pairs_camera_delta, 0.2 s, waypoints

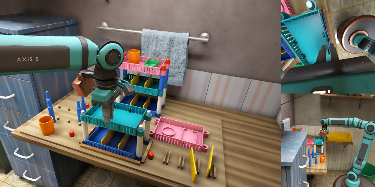R -109 82 629, -5 88 48, -34 44 -83, 14. Camera 563, 5 -88 -48

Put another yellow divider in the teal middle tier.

position x=+29 y=-18 z=-22 rotation rx=-0.4 ry=+7.4 rz=+4.1
